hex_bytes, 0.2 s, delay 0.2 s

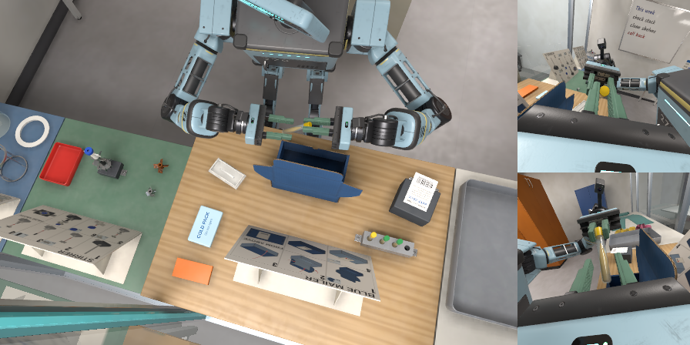R 13 1042 501, 99 8 -14, -14 0 -99, 40. L 66 1005 494, -99 4 15, 15 0 99, 15. Base. Camera 1337, -7 94 33, 100 7 0

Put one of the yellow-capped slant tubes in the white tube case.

800800800800800800FFA800800800800800800FFF800800800
